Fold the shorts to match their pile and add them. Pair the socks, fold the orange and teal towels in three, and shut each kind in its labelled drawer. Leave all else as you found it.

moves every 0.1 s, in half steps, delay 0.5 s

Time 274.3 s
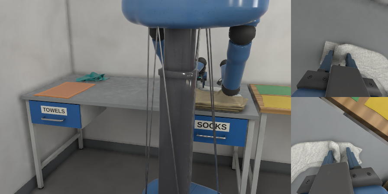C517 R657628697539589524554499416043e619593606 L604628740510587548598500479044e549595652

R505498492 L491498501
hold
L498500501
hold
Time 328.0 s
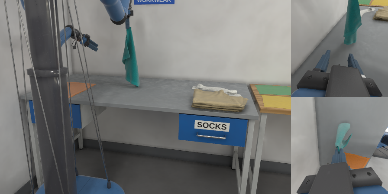C517 R469520750501599516506516401002e460499670 L411556752577557528514528405058e354537658

hold
hold
hold
hold
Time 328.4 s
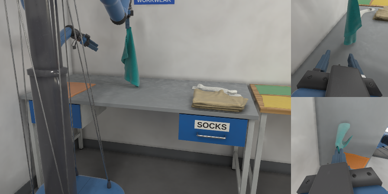C517 R469520750501599516506516401002e460499670 L411556752577557528514528405058e354537658

hold
hold
hold
hold
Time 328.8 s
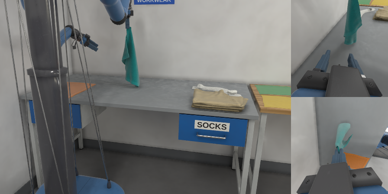C517 R469520750501599516506516401002e460499670 L411556752577557528514528405058e354537658

hold
hold
hold
hold
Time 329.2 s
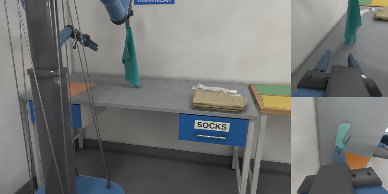C517 R469520750501599516506515401002e460499670 L411556752577557528514528405058e354537658

hold
hold
hold
hold
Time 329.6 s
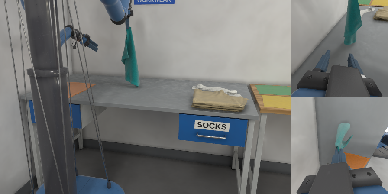C517 R469520750501599516506516401002e460499670 L411556752577557528514528405058e354537658

hold
hold
hold
hold
hold
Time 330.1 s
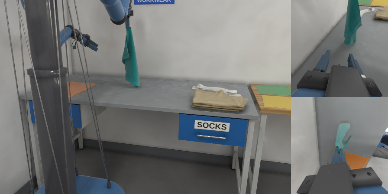C517 R469520750501599516506515401002e460499670 L411556752577557528514528405058e354537658

R499498498500510500500 L509500494498498499500
R499498498501520502500 L518502489495494497500
R499498498499530504500 L527504486495492495500
R502498499500538506500 L533504483495490495497
R502498499502542508500 L536506480493490496500
R500500500502542508500 L537506482493490496500
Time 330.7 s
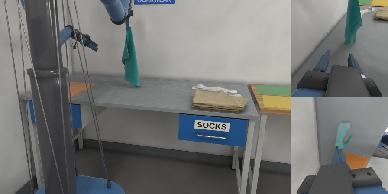C517 R469520750501599516506515401002e460499670 L411556752577557528514528405058e354537658

R499500498502542506500 L537504482492490494500
R499498498502542506500 L534506481492490494500
R500498500500542506500 L534506481492490494500
R500498500500542506500 L537506482492490494500
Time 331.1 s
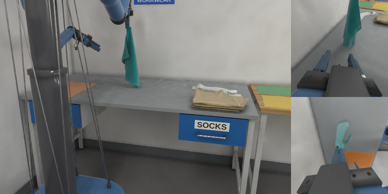C517 R469520750502599515484515402002e460499670 L416557750577556530520523405058e355539655

R499498498502542506500 L537506482493490496500
R499500498502542508500 L537504482493490496496
R500500500502542508500 L536504480492490494500
R500498500502542506500 L534506481492490494495
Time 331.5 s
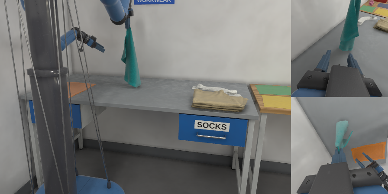C517 R469520749502599516453515413002e460499670 L424559746577555533528517406055e357540651

R499498498500542506500 L535506483492490494500
R499498498500540506500 L535506483493492496500
R500500500502532506500 L527504485493494496500
R500500500501524504500 L518502491495494497500
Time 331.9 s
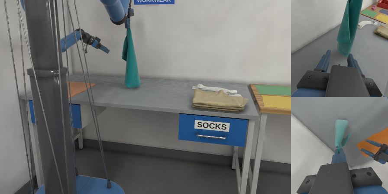C517 R469520749502599516427512433002e460499670 L433560742576554535536510407055e359541647

R500498500501514502500
L501500498
hold
hold
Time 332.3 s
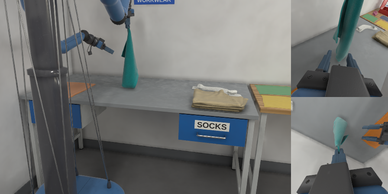C517 R469520749502599515411509456002e460499670 L440561738576553538543503410050e361542645

R499500498
hold
hold
hold
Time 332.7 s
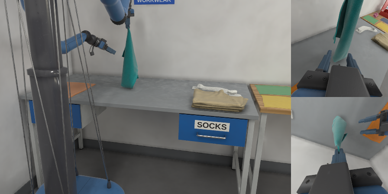C517 R469520750502599516405507470002e460499670 L443562736575553539546500411050e361542644

hold
hold
hold
hold
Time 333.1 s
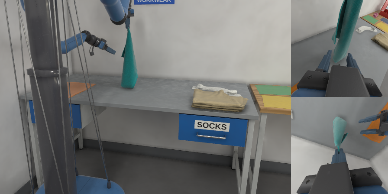C517 R469520749502599516405507470002e460499670 L443562736575553539545500411050e361542644

hold
hold
hold
hold
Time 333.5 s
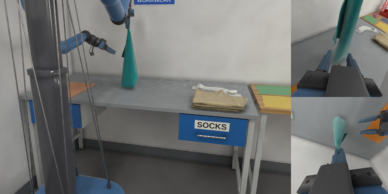C517 R469520749502599516405507469002e460499670 L443562736575553538545500411050e361542644

hold
hold
hold
hold
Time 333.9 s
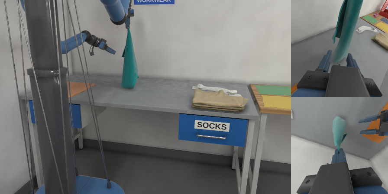C517 R469520749502599516405507469002e460499670 L443562736575553539545500411050e361542644

hold
L506500507500500500496
L513500517500500500490
L519502524
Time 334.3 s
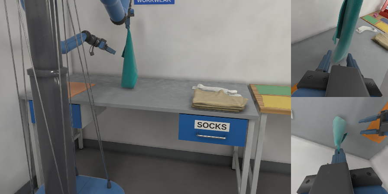C517 R469520749502599516405507469002e460499670 L443562736575553539545500411050e361542644

L524506527500500500484
L526508528
L526510526500500500495
L525510522
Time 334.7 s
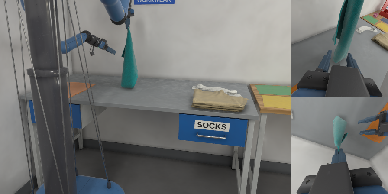C517 R469520749502599516405507469002e460499670 L444562738575553539545500411050e362542645

L526510520
L527512518
L527516518
L529518515
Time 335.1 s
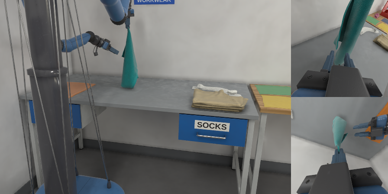C517 R469520750502599516405507469002e460499670 L449564744576553538545500411029e366539651

L528520513
L521518509
L514512505
L506504500
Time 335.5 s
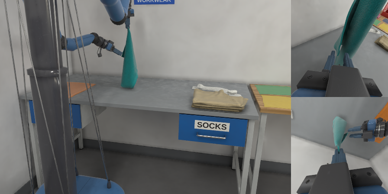C517 R469520749502599516405507469002e460499670 L455567748576553538545500411029e370535656

hold
hold
L500500500
hold
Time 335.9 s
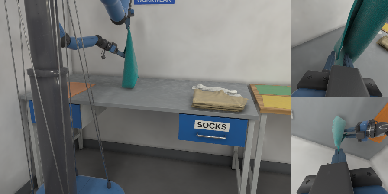C517 R469520750502599516405507469002e460499670 L461571751576553538545500411029e374532661

hold
hold
hold
hold
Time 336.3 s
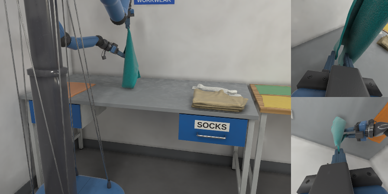C517 R469520749502599516405507469002e460499670 L461571751576553538545500411029e375531661

hold
hold
hold
hold
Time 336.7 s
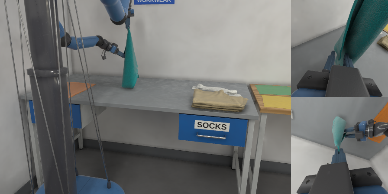C517 R469520750502599516405507469002e460499670 L462571751576553538545500411029e375531661

hold
hold
hold
hold
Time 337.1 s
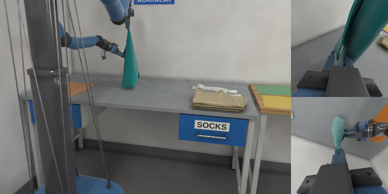C517 R469520749502599516405507469002e460499670 L461571751576553538545500411029e375531661

hold
hold
hold
hold
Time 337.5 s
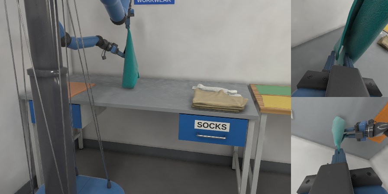C517 R469520749502599516405507469002e460499670 L461571751576553538545500411029e375531661

hold
hold
hold
hold
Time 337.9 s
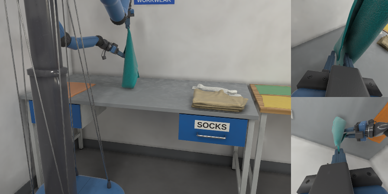C517 R469520749502599516405507469002e460499670 L461571751576553538545500411029e375531661

hold
L499498498500500500497
hold
hold
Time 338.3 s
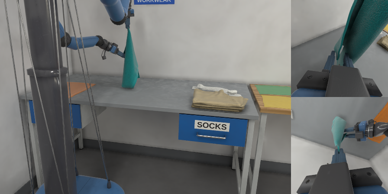C517 R469520749502599516405507469002e460499670 L461571751576553538545500411029e375531661

hold
hold
hold
hold
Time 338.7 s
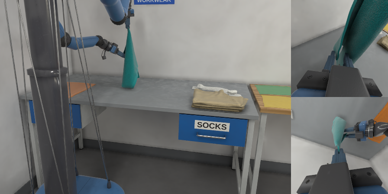C517 R469520749502599516405507469002e460499670 L461571751576553538545500411029e375531661

hold
hold
L499500504500500500491
L498500507
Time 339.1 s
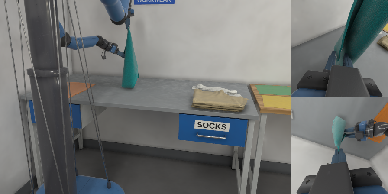C517 R469520749502599516405507469002e460499670 L461571751576553538545500411026e375531661

L498500507
L501502504
L503502503
L507502502
L507502502
